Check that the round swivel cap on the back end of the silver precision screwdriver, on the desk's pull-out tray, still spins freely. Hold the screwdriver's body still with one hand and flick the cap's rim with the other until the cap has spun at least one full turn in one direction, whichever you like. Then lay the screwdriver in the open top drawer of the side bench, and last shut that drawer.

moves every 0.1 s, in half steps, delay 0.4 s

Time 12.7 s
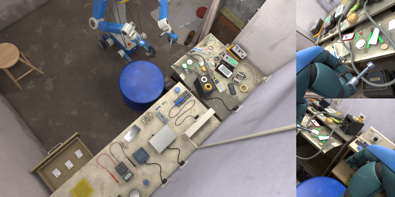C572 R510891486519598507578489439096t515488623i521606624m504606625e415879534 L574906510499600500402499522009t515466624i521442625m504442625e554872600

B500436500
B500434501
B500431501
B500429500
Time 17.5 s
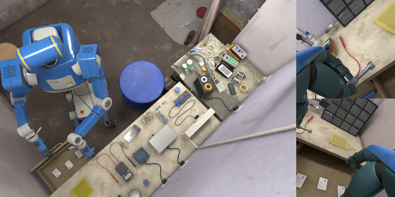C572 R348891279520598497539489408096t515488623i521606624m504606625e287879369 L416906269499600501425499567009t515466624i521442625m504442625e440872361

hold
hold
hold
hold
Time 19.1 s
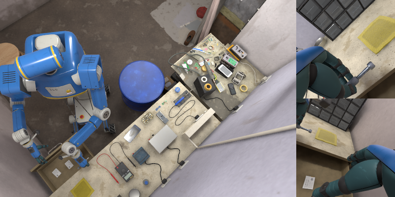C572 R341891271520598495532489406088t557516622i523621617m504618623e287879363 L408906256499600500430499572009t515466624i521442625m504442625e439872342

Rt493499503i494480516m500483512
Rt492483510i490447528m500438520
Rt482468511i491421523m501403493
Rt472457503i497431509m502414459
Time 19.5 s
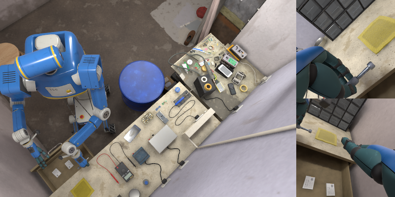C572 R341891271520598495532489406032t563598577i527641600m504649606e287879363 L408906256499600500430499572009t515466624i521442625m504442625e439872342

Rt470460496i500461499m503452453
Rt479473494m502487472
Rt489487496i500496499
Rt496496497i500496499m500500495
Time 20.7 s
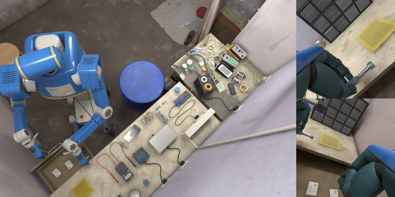C572 R346892271527596495536485408000t522544582i517549625m506544575e288880363 L408906260499600497437502578009t515466624i521442625m504442625e443874345

R568502505494482476500 L494494558486534505500
R569502503492480477500 L494494555487532504500
R572506506492482477500 L496494545490526504500
R576512510493484479500e533510494 L498496532494518503500
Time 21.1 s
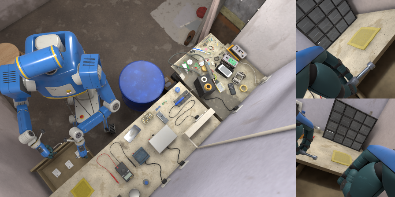C572 R362892272543590495545474415000t521544580i517548625m506544575e292882363 L406905272493599487459509591009t515466624i521442625m504442625e456877358

R572520512495486483500e537512495 L498496518496510501500
R560524514 L500496508
R546524514499498496500 L500498503500502500500
R528518512
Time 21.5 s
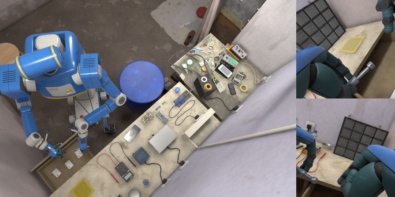C572 R377893273558581498551461423000t521544580i517548625m506544575e296883361 L405904283487597481479516596009t515466624i521442625m504442625e466877371

R515510507
hold
R500498503
hold
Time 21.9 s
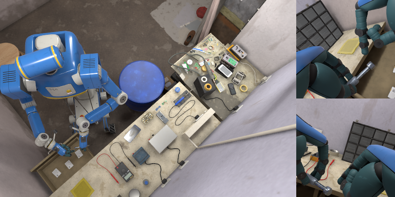C572 R389898275563577499552457426000t521544580i517548625m506544575e303885362 L405904284486597480482517597009t515466624i521442625m504442625e469877373

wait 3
R499500501 L499498501
hold
R499498501
L499496501
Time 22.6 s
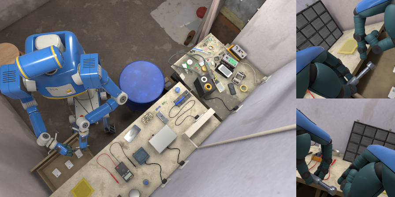C572 R391899276563577499552457426000t521544580i517548625m506544575e304885362 L405904284486597480482517597009t515466624i521442625m504442625e469877373

hold
R499500501
R499516499
R499532499
R497528506
R495512513
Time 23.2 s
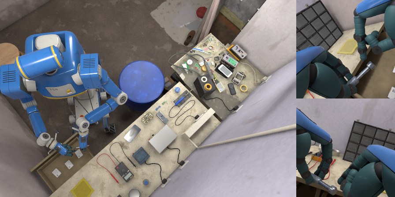C572 R390900276563577499552457426000t521544580i517548625m506544575e304885362 L404904284486597480482517597009t515466624i521442625m504442625e469877373

R498494516
R501484513
R503480509
R503480506i500499500
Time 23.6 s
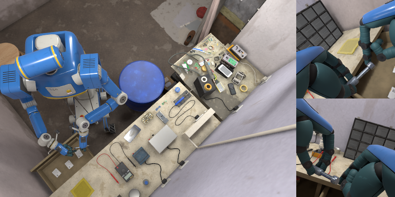C572 R390905276563577499552457426000t521544580i517548625m506544575e303885363 L404904284486597480482517597009t515466624i521442625m504442625e469877373

R503478506
R503476506
R504478499
R505486490
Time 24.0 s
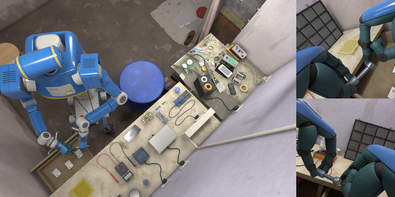C572 R390903278563577499552457426000t521544580i517548625m506544575e303885365 L404904284486597480482517597008t515466624i521442625m504442625e469877373

R500514486
R495540486
R492538497
R493516513
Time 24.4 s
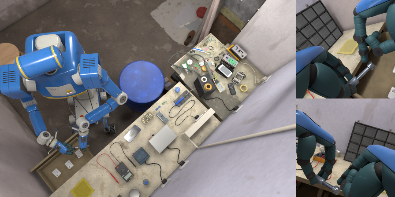C572 R391899278563577499552457426000t521544580i517547624m506544575e303885364 L404904284486597480482517597008t515466624i521442625m504442625e469877373

R497496517500500500500
R501484513
R503480509
R503480506
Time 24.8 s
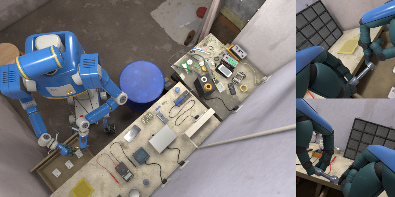C572 R390905276563577499552457426000t521544580i517547624m506544575e303885362 L404904284486597480482517597008t515466624i521442625m504442625e469877373

R501478504i500502501e510502502
R504476504
R504478499 Lt503486496i499509497m501506498
R505486490
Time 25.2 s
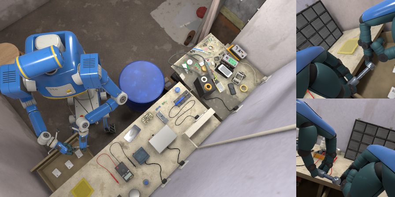C572 R390903278563578499552457426000t521544580i517547624m506544575e302885364 L404904284486597480482517597008t515466624i521442625m504442625e469877373

R499514484i500499500
R495540486
R492538500
R493518513
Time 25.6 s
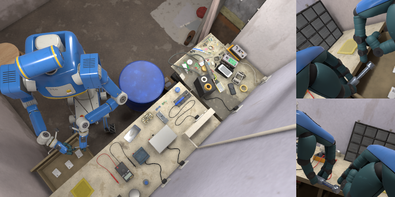C572 R391899278563578499552457426000t521544580i517549625m506544575e304886364 L404904284486597480482517597008t516465624i521442625m504443625e469877373

R497496517
R501484513 Lt500486495m500504498
R503480509
R503480506i499502501
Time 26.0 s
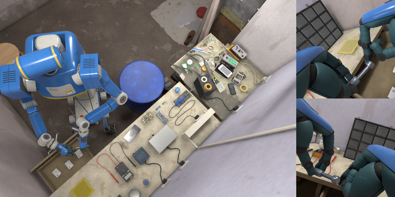C572 R390905276563577499552457426000t521544580i518547624m506544575e303885363 L404904284486597480482517597007t517465625i521442625m504443625e469877373

R503478506i500501500 Lt500494498i500503499
R503476506 Lt499504503i501499502m500500502
Lt499503503i501500502m500501502
R501492501 Lt499501502i500502501m500502502
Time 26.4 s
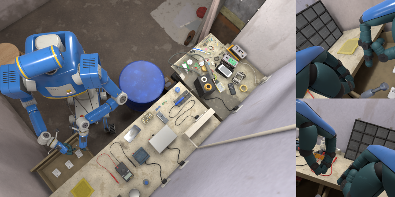C572 R390903278563577499552457426000t521544580i518547624m506544575e303885365 L404904284486597480482517597000t516457622i520447624m504447624e469877373

Lt500499500i500501500m499500500
Lt501493498i499505498m500502499
Lt501488496i499508497m500504498
Lt501487495i499509496
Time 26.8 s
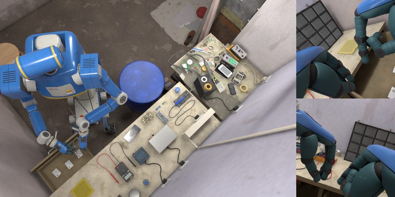C572 R390899279563578499552457426000t521544580i518547624m506544575e303885365 L404904284486597480482517597000t515460625i521446626m504447625e469877373

Lt501497499i500503499m500501500
hold
Lt501498499
Li500502499
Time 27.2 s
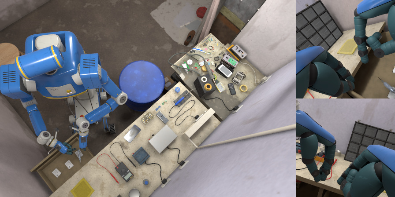C572 R391899279563577499552457426000t521544580i518547624m506544575e303885365 L404904284486597480482517597000t515457624i521448625m504450625e469877373

R497496500 Lt500498499
R485494495 Lt500502500i500498500m500496500
R468494486 L499498501t500509501i500491501m500490501
R444492476 L496502498501506499500t500514501i500487501m500484502
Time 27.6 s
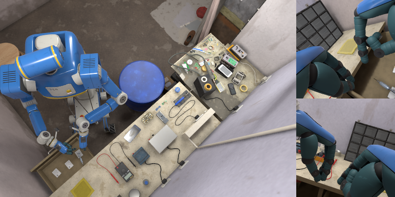C572 R391899279563577499552457426000t521544580i518547624m506544575e303885365 L404904284486597480482517597000t515458624i521448625m504450625e469877373

R424488467 L493506493500514497500i500489500m500488500
R418486462 L489512486500524494500
R420488463e461482479 L483518483502532493500m500498499
R426488466e468484484 L482520481503536494500
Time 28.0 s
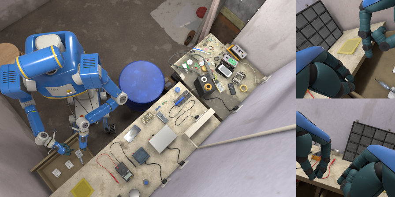C572 R386899277563578499552457426000t521544580i518547624m506544575e301885364 L404904284486597480483517597004t515462624i521443626m504444625e469877373

R433490470 L484520480503538494500
R451490477 L485520481502536493500
R469494488 L485520481502536493500
R485496495 L485520481502536493500
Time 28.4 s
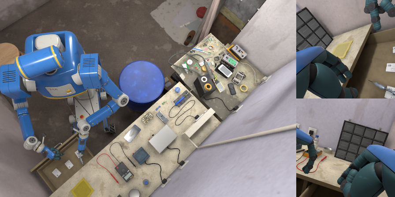C572 R369897269563577499552457426000t521544580i518547624m506544575e291881359 L402908281487598484502516599022t515472625i521435625m504434625e471874368

L485520481503536494500
L483520483503536494500
L484518480503536494500
L484518480502536493500
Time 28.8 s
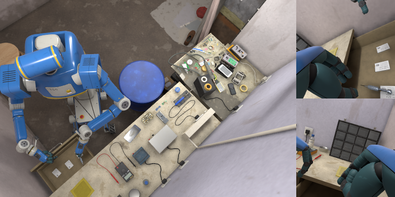C572 R360895264563577499552457426000t521544580i518547624m506544575e287878357 L398912276488599489529514595022t515472625i521435625m504434625e475869360

L484520480502536493500
L483520483502536493500
L483520483503536494500
L482520481503536494500
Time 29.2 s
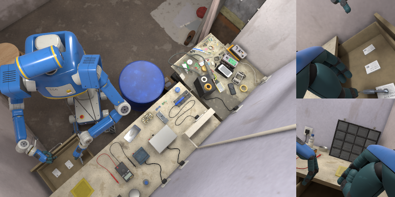C572 R360895264563577499552457426000t521544580i518547624m506544575e286878357 L395917272491599494553510584022t515472625i521435625m504434625e476862349

L482522481502536493500
L484532480502534493500
L486546480502534493500
L492570483502524496500
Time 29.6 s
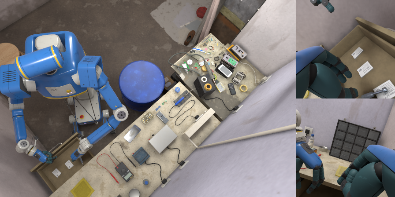C572 R360895264563577499552457426000t521544580i518547624m506544575e286878357 L392922268495600497574506567022t515472625i521435625m504434625e474854338

L500588489500514497500
R501496501 L504586493
L509568495
L506546497
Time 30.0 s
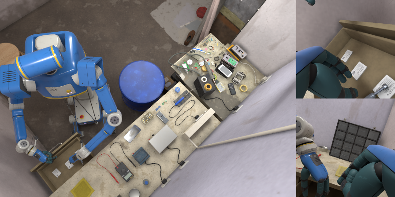C572 R360895264563577499552457426000t521544580i518547624m506544575e286878357 L389931263499600500588501548022t515472625i521435625m504434625e465850328

L504530499
L503514500
L501502501500500500500
hold
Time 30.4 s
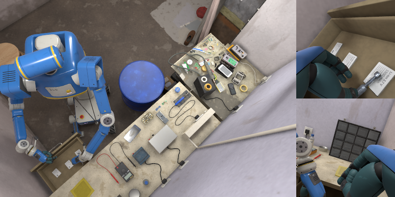C572 R360895264563577499552457426000t521544580i518547624m506544575e286878357 L389948261500600500590500544022t515472625i521435625m504434625e452858329

hold
hold
hold
L503496503
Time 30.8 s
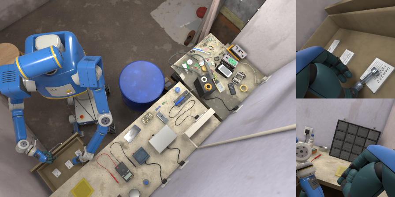C572 R360895264563577499552457426000t521544580i518547624m506544575e286878357 L389951261500600500590500544022t515472625i521435625m504434625e447860330

R503498503
L503496503
hold
R503496503
hold
L501498501
L501504501
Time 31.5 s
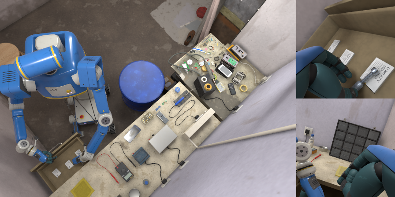C572 R360896264563577499552457426000t521544580i518547624m506544575e286878357 L390951261500600500590500544022t515472625i521435625m504434625e448860330

L501508501
L500508503
L500508503
L500508503
L501508501
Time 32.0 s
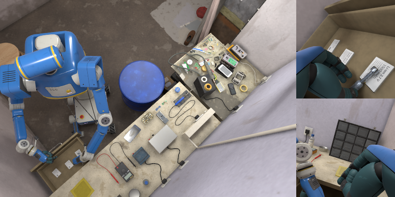C572 R360895264563577499552457426000t521544580i518547624m506544575e286878357 L390952261500600500590500544022t515472625i521435625m504434625e447860330

L501508501
L501508504
L501506504
L501504501
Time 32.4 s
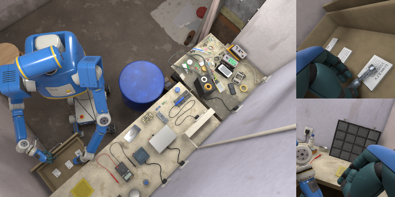C572 R360895264563577499552457426000t521544580i518547624m506544575e286878357 L390954261500600500590500544022t515472625i521435625m504434625e444861330

L501502501
L501496501
hold
hold
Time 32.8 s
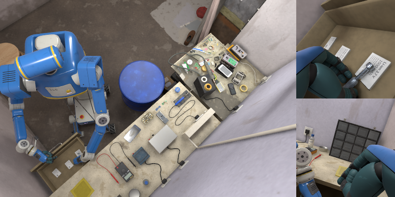C572 R360895264563577499552457426000t521544580i518547624m506544575e286878357 L390956261500600500590500544022t515472625i521435625m504434625e442862331

hold
hold
hold
Lt500496499i500502500m500502500
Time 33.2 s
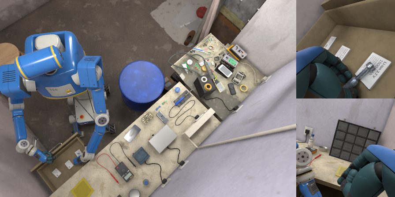C572 R360895264563577499552457426000t521544580i518547624m506544575e286878357 L390956260500600500590500544023t515473625i521435625m504434625e441862330

Lt500493500i500505500m500505500
hold
Li500505500m500505500
Lt500495500i500505500m500505500
Lt500499500i500505500m500505500
Lt501495498i500502499m500500499
Lt501489497i499504498m500501499
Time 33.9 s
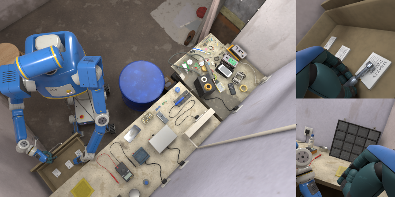C572 R360895264563577499552457426000t521544580i518547624m506544575e286878357 L390956260500600500590500544014t515467625i521438625m504438625e441862330

Lt502484494i499506497m500502498
L500486503t501486495i499508497m500504498
L500472503t501487496i500509497m500505498
L501448501i500510497
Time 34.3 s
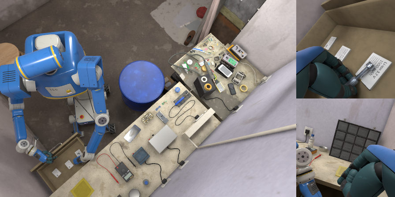C572 R360895264563577499552457426000t521544580i518547624m506544575e286878357 L390956260500600500590500544011t515468625i521441626m504441626e441862330

L503426503
L501406504
L501394510
L498394524e571446488
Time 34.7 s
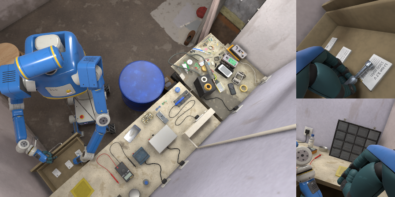C572 R360895264563577499552457426000t521544580i518547624m506544575e286878357 L390954260500600500590500544009t515464624i521440625m504440625e444861330

L495398541
L493418545
L495446535
L495472521
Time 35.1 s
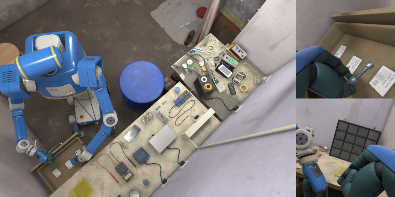C572 R360895264563577499552457426000t521544580i518547624m506544575e286878357 L390936261500600500590500544009t515465624i521441625m504440625e459854328

L497488508
hold
hold
hold
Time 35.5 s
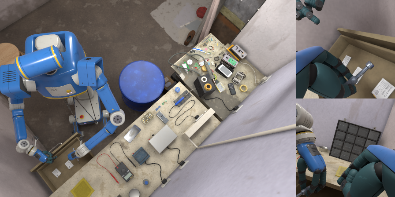C572 R360895264563577499552457426000t521544580i518547624m506544575e286878357 L389920269500600499590500544009t515465624i521441625m504440625e470845329

hold
hold
L500498503
hold
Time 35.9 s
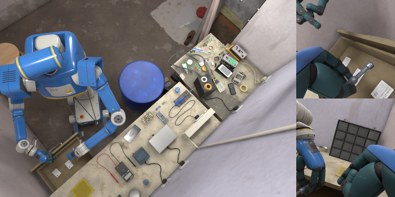C572 R360895264563577499552457426000t521544580i518547624m506544575e286878357 L388919269500600500590500544009t515465624i521441625m504440625e471845329

hold
R507496504 L503494506499494501500
R513496507 L508492509500486503500
R518494510 L514488512498476504500
R525494512 L517484515498468507500
R528492512 L517482517497464508500
R527492513 L517482517497464508500
R527494513 L517484517498464507500
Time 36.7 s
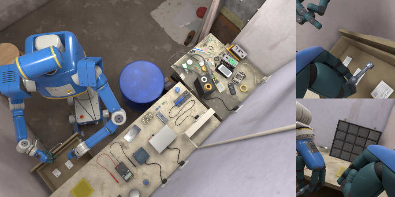C572 R361895264563577499552457426000t521544580i518547624m506544575e287879357 L389918270499600500587501548009t515465624i521441625m504440625e472846330

R527494513 L517484517497464506500
R528494512 L517484517497464506500
R527494513 L517484517497464508500
R527494513 L517484515497464508500
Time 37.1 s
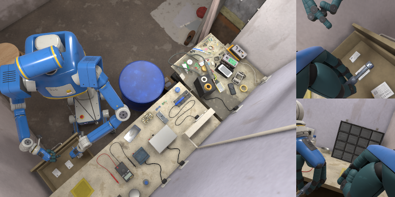C572 R366894267563577499552457426000t521544580i518547624m506544575e289880357 L392915273494600497573506568009t515465624i521441625m504440625e478850338

R525494512 L515484516497464506500
R528496512 L515482516497462506500e492532541
R525498512 L515484516498464507500
R525498512 L517484517498464507500
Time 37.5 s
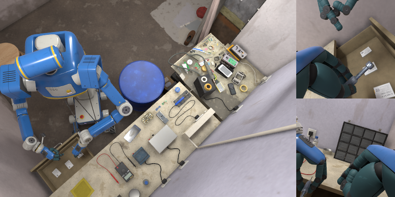C572 R372894269563578499552457426000t521544580i518547624m506544575e291881358 L395913276490599494552510585009t515465624i521441625m504440625e480858349

R527500513 L517484517498464507500
R527502513 L514484517496464507500
R525504512 L514484517497464506500
R524508511 L515486516497466506500
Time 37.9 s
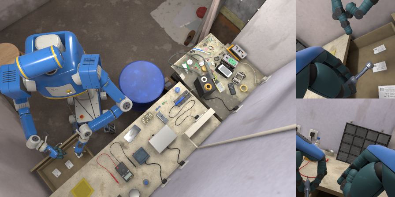C572 R378894271563577499552457426000t521544580i518547624m506544575e294882359 L398909279487599489527514595009t515465624i521441625m504440625e478865358

R525510509 L514486515497470506500
R524512508 L508490512498478504500
R522512509 L504492507500486503500
R517512509 L503494503
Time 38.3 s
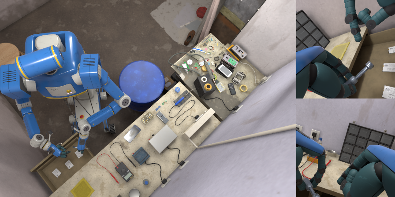C572 R383894273563577499552457426000t521544580i518547624m506544575e297883360 L402906282486598484500516599009t515465624i521441625m504440625e474872366

R514510506
R511506506
R507502504
hold
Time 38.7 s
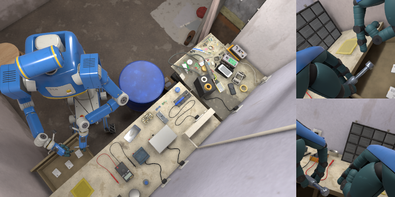C572 R388897275563577499552457426000t521544580i518547624m506544575e300884360 L404905284486597480483517597009t515465624i521441625m504440625e471875371

hold
hold
hold
hold
